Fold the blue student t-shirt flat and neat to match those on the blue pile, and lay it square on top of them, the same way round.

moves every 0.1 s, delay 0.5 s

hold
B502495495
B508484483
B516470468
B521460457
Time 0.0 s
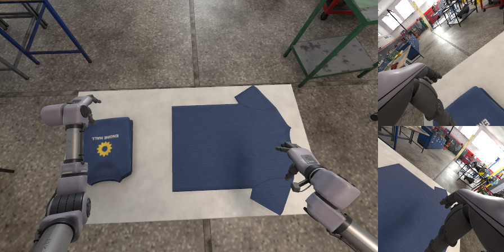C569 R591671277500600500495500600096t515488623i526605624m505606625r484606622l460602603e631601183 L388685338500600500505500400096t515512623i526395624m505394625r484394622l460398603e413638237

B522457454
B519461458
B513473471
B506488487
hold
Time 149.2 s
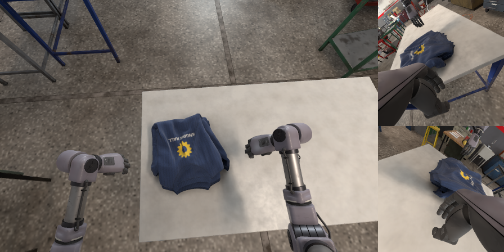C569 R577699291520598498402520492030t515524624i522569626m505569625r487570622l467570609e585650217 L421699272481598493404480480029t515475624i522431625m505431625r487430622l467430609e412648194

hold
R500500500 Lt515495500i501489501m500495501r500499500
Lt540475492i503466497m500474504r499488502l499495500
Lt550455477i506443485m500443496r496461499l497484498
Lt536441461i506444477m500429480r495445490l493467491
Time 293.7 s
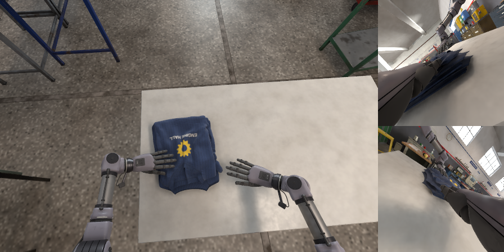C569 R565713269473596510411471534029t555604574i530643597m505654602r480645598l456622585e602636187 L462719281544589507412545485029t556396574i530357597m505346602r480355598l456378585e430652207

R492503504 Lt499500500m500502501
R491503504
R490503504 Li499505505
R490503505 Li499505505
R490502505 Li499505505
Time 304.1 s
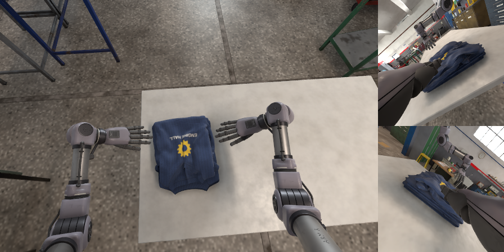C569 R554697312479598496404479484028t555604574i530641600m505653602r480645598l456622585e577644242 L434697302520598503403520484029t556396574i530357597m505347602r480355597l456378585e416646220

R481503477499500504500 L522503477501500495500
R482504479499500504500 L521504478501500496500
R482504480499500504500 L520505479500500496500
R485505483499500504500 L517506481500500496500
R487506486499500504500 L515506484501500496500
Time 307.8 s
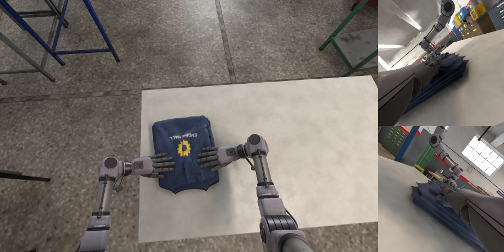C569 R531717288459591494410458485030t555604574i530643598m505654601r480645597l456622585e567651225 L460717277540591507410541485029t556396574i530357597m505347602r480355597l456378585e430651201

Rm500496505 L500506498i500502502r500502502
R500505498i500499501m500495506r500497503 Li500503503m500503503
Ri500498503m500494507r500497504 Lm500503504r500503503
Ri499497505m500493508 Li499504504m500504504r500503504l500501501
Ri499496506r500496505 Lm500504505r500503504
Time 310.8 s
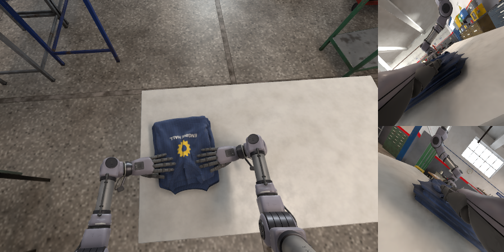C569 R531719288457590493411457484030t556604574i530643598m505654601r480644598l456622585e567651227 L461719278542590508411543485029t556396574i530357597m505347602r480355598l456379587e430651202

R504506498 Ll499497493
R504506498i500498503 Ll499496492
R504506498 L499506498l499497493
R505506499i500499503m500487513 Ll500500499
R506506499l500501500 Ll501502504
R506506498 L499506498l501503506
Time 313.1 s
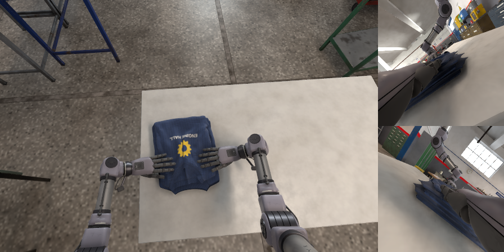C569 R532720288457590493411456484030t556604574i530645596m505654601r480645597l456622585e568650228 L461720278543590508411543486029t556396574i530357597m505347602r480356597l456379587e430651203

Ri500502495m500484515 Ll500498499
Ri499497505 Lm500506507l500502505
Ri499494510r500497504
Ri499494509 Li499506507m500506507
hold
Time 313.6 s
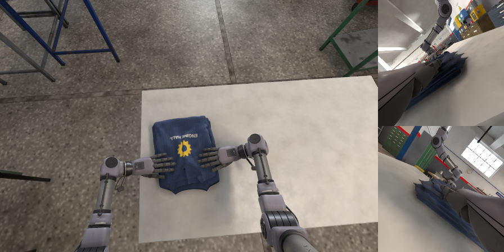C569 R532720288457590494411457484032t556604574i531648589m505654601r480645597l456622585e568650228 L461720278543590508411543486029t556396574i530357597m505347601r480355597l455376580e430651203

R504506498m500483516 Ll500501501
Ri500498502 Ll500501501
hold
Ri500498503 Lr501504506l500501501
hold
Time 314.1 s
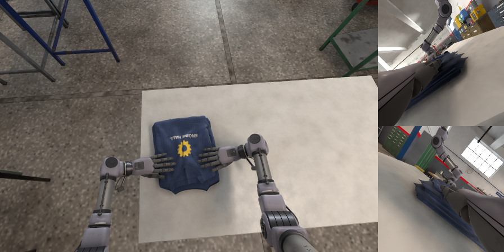C569 R532720288457590494411457484030t556604574i530644595m505654601r480645597l456622585e568650228 L461720278543590508411543486029t556396574i530357597m505346602r480355597l456377584e430651203

Rm500483515 Ll500501501
Lr500504504l500501501
Rt499500500r500497503 Lr500503503
Rt498500501 Li499506506
Ri500498503m500483515 Lr501505505
Rt497501500
Rt497501500
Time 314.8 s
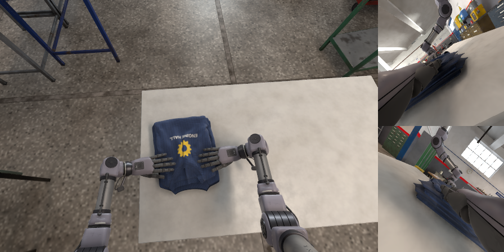C569 R532719288457590494411456484030t556604574i530644596m505653602r480645598l456622585e568650228 L461720278543590508411544486029t556396574i530357597m505347602r480355598l456378585e430651203

hold
Rt498501500i500497502 Li499506506
hold
Ri500498501
Rt501500499i500497501r500497502
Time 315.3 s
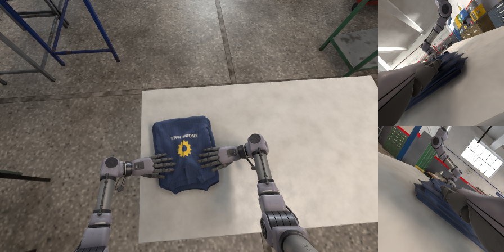C569 R532719288457590493411456484029t553604575i530644597m505653602r480644598l456622585e568650228 L461720278543590508411544486029t556396574i530357597m505347602r480355598l456378585e430651203

Rt503499500m500484515
Rt504499500i500498500r500498502
hold
Ll500500501
hold
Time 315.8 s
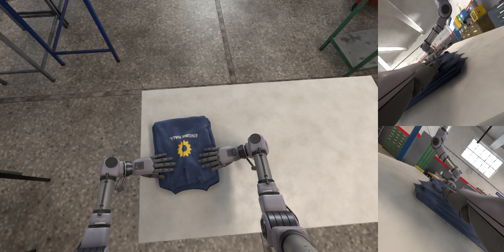C569 R532719288457590493412456484028t552605574i530643597m505653602r480644598l456622585e568650228 L461720278543590508411544486029t556396574i530357597m505347602r480355598l456378585e430651203

Rt501500500l500500501
Ri500498502 Lr500504505
Ri500498503
Rl500500499
Rt499500500i500498503
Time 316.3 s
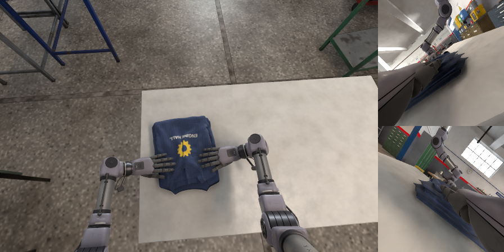C569 R533720288457590493411456484029t556604574i530643596m505654602r480645597l456622585e568650228 L461720278543590508411544486029t556396574i530357597m505347602r480355598l456377585e430651203

Ri500498504l500501498 Ll500501500
Ri500498503l500501499 Ll500500499
Rm500483515 Li499505506r500504504l500500499
Ri500499501l500501498 Ll500501500
Ri500499501l500501497 Lr500504504l500500499
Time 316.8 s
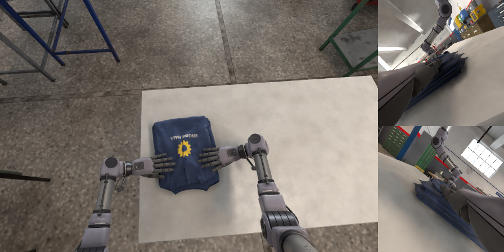C569 R533719288457590494411456484029t556604574i530643597m505654602r480644597l456622586e568650228 L461720278543590508411544486029t556396574i530357597m505347602r480355598l456378586e430651203

Rl500501497 Ll500500499
Ri500499500l500501497 Ll500500498
Ri500500499r500499502l500501497 Ll499498494
Ri500500499m500484514l500502495 Lm500507506l500499497
Ri500500499l499503494 Ll499497493
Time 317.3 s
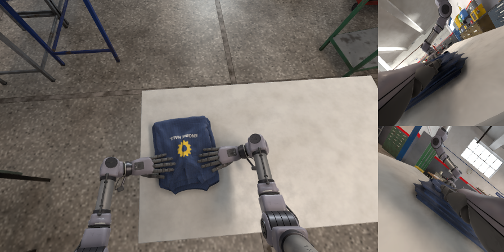C569 R533719288457590493412456484029t556604574i530643598m505653603r480644598l456622585e568650228 L461719278543590508411544486029t556396574i530357597m505347602r480355598l456379587e429651202

Ri500500498l499503493 Li499506506l500498496
Ri500500497l500499501 Li499506506m500506506
Ri500501496l501497505 Li499506506l500502503
Ri500502495m500484514 Lr501505504l500501504
Ri500500498 Ll500501504
Ri500499501l500499502 Ll500502503
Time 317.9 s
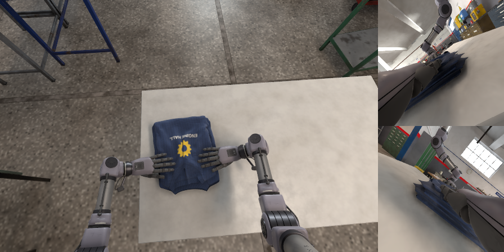C569 R533719288457590493412456484030t556604574i530644597m505653602r480645597l455625579e568650228 L461720278543590508411544486029t556396574i530357597m505347602r480355597l455376580e430651203

Ri500498503
Ri500498504r500497502 Lm500505507r501505506
Ri500497505
Ri500497505l500499501
Ri500498503 Lr501504505
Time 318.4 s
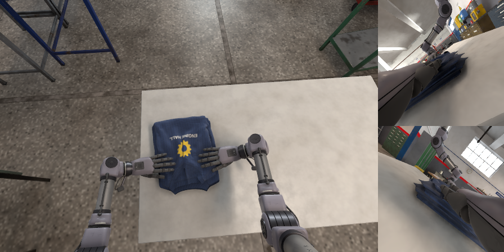C569 R533720288457590494411456484030t556604574i531644593m505654601r480645597l456623584e568650228 L461720278543590508411543486029t556396574i530357597m505347602r480356597l456378585e430651203

Ri500499502r500498503 Lm500506506l500500501
R504504498l500499501 L499504497m500505506
R504500497499501495500 L499500497498500504500m500506506l500501502
R503496497499501494500 L499496497498500505500
R503493497m500486513 L499493497m500504504l500501501
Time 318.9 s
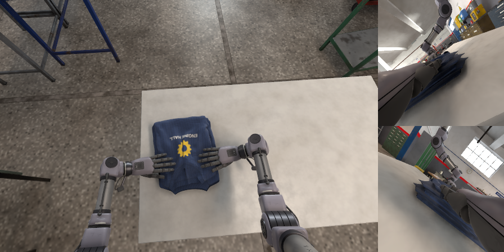C569 R533720288457590493411456484030t556604574i530643597m505653602r480644597l456622585e568650228 L461719278543590508411544486029t556396574i530357597m505346602r480356598l456378585e430651203

R503490498499500495500 L499489497498500504500i499503503m500503503l500500499
R502488499i500500499m500491508l500501499 L499486499i500501501m500502501r500501501l500499498
R502486500i500501499m500495505r500501498 L499484501i500499499m500500499r500499499l500499499
R503484501m500499502r500502498 L498483502i500496496m500497496r500497497
R503483503500500499500m500501500 L497483503499500501500i500496496m500495496r500496496
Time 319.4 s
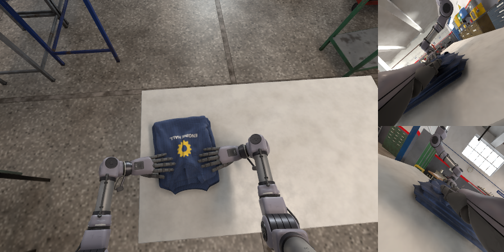C569 R533716288460592493410460485026t556604574i530642598m505647609r480643599l456621586e568651225 L460716277539592507410540485025t556396574i530361601m505350606r480359601l456379587e430651201

R504486506500500498500m500506494 L494486505499500502500i500497496
R506488508500500497500m500508492 L491488508500500502500m500498498
R509488512501500497500m500508492 L488489511500500502500i500499499m500499499
R512489515501500497500m500507493 L486490513500500503500m500500499
R514491518500500497500m500504495 L484492516499500504500m500500499
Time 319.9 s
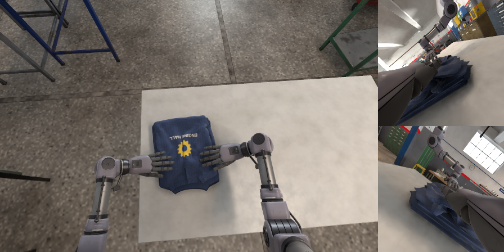C569 R535708289463593493408463485024t556604574i530643597m505642614r480645598l456622585e570651222 L459707278537593505408537484028t556396574i530358598m505347603r480356598l456378585e428651198

R513492518500500496500 L483493517499500504500m500500499
R511493518501500496500 L484494517500500503500
R511495517501500496500 L485494516500500504500
R510495518501500496500 L487495516499500505500
R509495518501500495500 L489496516499500505500
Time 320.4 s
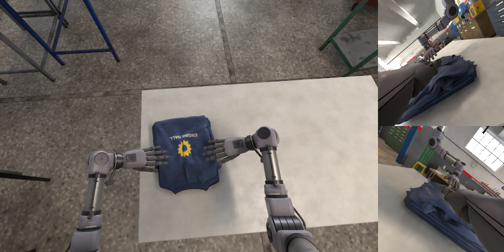C569 R540702295468595493407468485029t556604574i530643597m505653603r480645598l456622585e573650227 L452702284532595504407532484029t556396574i530357597m505347603r480355598l456378585e423650203

R508496517501500495500 L489496516499500505500
R507496516500500495500 L489496515499500505500
R507497517500500495500 L490496515500500504500
R506497517501500496500 L490497515500500504500
R505497515501500496500 L491498514499500504500
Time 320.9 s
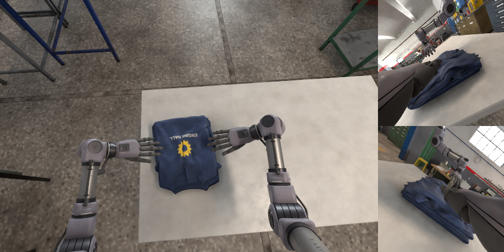C569 R547699306477597495404477485030t556604574i530643597m505653602r480645598l456622585e574647236 L444699294524597503404524484029t556396574i530357597m505347602r480355598l456378585e420649212

R505498514501500496500 L492499513499500504500
R504499513501500497500 L493499513500500504500
R503499513501500497500 L493499512500500503500
R503500511500500497500 L495499510500500503500
R502500508500500498500 L496500507
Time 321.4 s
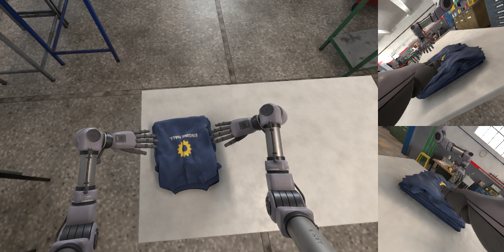C569 R550697314484599496403484484030t556604574i530643597m505653602r480645598l456622585e572644245 L438697301517599502403517484029t556396574i530357597m505347602r480355598l456378585e420647221

R502500503
R501500501
hold
hold
R504496500500502500500 L496496500500499500500
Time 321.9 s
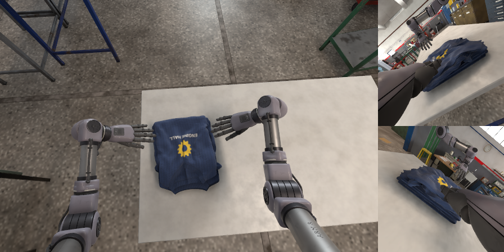C569 R552697321490599497402489484030t556604574i530643597m505653602r480645598l456622585e570642251 L435697307511599501402511484029t556396574i530357597m505347602r480355598l456378585e421646227

R508492499500503501500 L492492498500498499500
R511489499501504502500 L491489497500497498500
R513487499501505502500 L489487496500496498500
R515486499500506502500 L488486497501496498500
R516485499500507503500 L487484497501496498500
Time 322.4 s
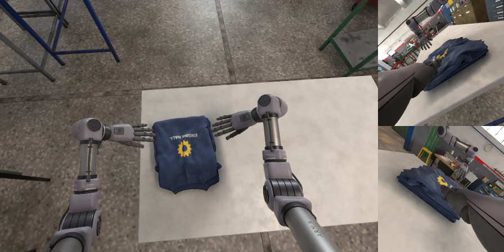C569 R553696321490599497402489486030t556604574i530643597m505653602r480645598l456622585e571641251 L434696307511599501402511483029t556396574i530357597m505347602r480355598l456378585e420646227

R517483499500507503500 L486483496501496498500
R518483498500507503500 L485483495501495497500
R519482499501508503500 L483482495501495497500
R519482498501508503500 L484481495501495497500
R519481498500508503500 L484481496501495497500
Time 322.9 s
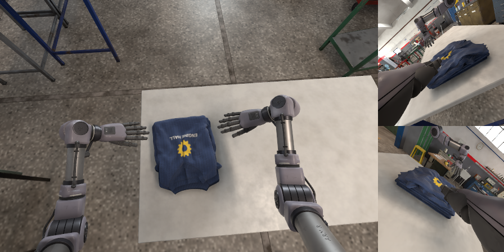C569 R560688321485599499401485496030t556604574i530643597m505653602r480645598l456622585e581641246 L428689305514599503404515476029t556396574i530357597m505347602r480355598l456378585e411644222

R519482498500507503500 L484482496501496498500
R517483499501507503500 L486483496500496498500
R517483499500507503500 L487483496500496497500
R515486499500506502500 L487486496501496498500
R514487500501505502500 L488487497501496498500
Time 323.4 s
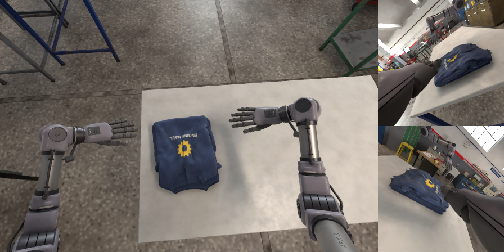C569 R571678320480598502403480510030t556604574i530643597m505653602r480645598l456622585e596638240 L419678303519598507408520468029t556396574i530357597m505347602r480355598l456378585e395636214

R512489499500505502500 L490488497501497498500
R510491499500504501500 L492491497500498499500
R505494500 L495495499
L498498500500499499500
hold
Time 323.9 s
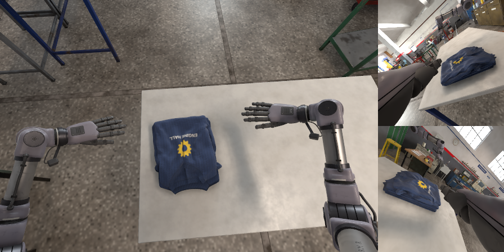C569 R580669320476597506406475522030t556604574i530643597m505653602r480645598l456622585e608632235 L412669300522597510411525461029t556396574i530357597m505347602r480355598l456378585e383626209

L500500500500500500500
hold
R501500500
Lt510508505i499505506m500502503r500501500
Lt523533521i498512513m500513512r501506506l500501501
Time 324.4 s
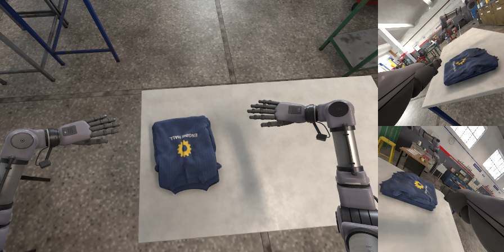C569 R581667320475597507406475525030t556604574i530643597m505653602r480645598l456622585e612629233 L410667300523597510413526459029t556396574i530357597m505347602r480355598l456378585e379621207

Lt514563538i497527522m500525518r502516514l501506507
Lt480586545i497528519m500537518r503527519l503511511
Lt441586530i498520512m500534512r503532518l503513512
Lt448553514i499514507l503514511
Lt465530500
Lt487512497
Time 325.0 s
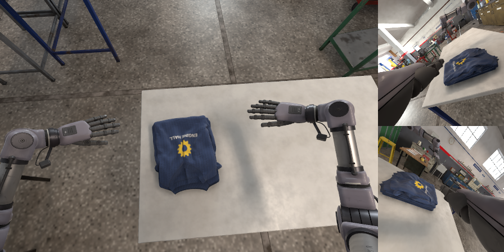C569 R582667319475597507406475525030t556604574i530643597m505653602r480645598l456622585e612629233 L410667300523597510412526459045t576425593i529369610m505359613r481362604l456379587e379622207

Lm500501500l501503502
Ll500501501
Rt511492504i499495505m500498502 Lt499501500
Rt523467521i498485515m500487512r501494506l500499502
Rt514438538i497476520m500474518r502483514l501496505
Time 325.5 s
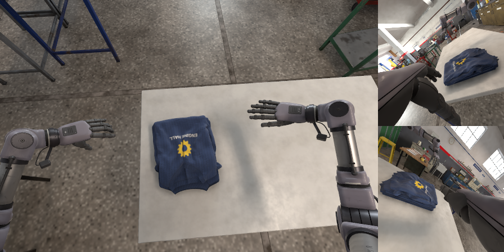C569 R582667319476597507406475525030t556604574i530643597m505653602r480645598l456622585e612629233 L410667300523597510412526459096t519508624i526394624m505393625r484393622l460396602e379622207

Rt480414546i496469521m500465518r503473519l502490511
Rt441413530m500469512r503471517l504483515
Rt449444514i498486507m500480506l503487511
Rt465470499m500489502r501488505
Rt487489497l501495503
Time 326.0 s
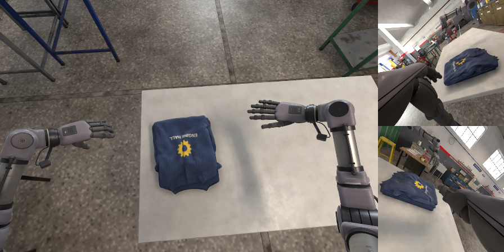C569 R582667319476597507406475525038t573587585i529635607m505646609r480641601l456622586e612629233 L410667300523597510412526459096t515512623i526395624m505394625r484393622l460398603e379622207

Rt493495498
hold
Rr500499500l500499501
Rl500499501
Rl500500501
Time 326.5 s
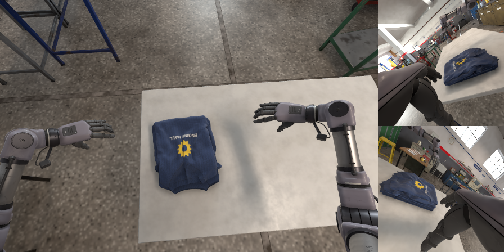C569 R582667319476597507406475525096t518490624i526606624m505607625r484608622l460605601e612629233 L410667300523597510412526459096t515512623i526395624m505394625r484393622l460398603e379622207

hold
hold
hold
hold
hold
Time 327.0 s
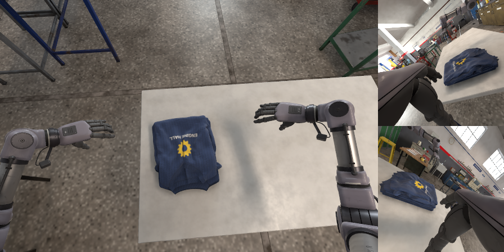C569 R582667319476597507406475525096t515488623i526606624m505606625r484606622l460602603e612629233 L410667300523597510412526459096t515512623i526395624m505394625r484393622l460398603e379622207

hold
hold
hold
hold
hold
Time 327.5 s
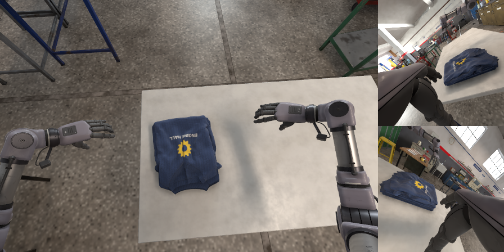C569 R582667319476597507406475525096t515488623i526606624m505606625r484606622l461601604e612629233 L410667300523597510412526459096t515512623i526395624m505394625r484393622l460398603e379622207

hold
hold
hold
hold
hold
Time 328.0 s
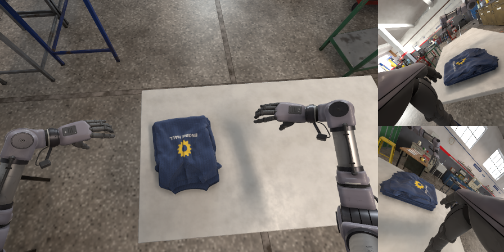C569 R582667319476597507406475525096t515488623i526606624m505606625r484606622l461601604e612629233 L410667300523597510412526459096t515512623i526395624m505394625r484393622l460398603e379622207

done
